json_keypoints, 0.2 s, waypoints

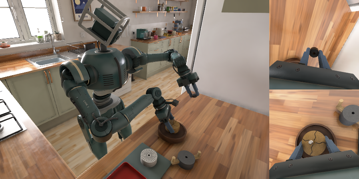R 479 65 55, 50 21 -84, 40 -92 0, 66. L 489 277 161, 55 6 -83, 83 10 55, 29. Base. Camera 738 -527 596, -59 66 -47, 74 67 0
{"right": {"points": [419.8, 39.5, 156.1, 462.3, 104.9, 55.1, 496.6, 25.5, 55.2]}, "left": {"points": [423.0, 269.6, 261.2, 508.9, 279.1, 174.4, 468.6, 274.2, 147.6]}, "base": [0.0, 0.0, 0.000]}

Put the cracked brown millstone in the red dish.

{"right": {"points": [419.4, 39.7, 194.3, 463.7, 100.7, 93.4, 494.1, 30.5, 93.3]}, "left": {"points": [424.1, 269.8, 262.4, 496.8, 277.7, 166.7, 480.1, 275.6, 156.0]}, "base": [-0.2, 0.0, 0.000]}
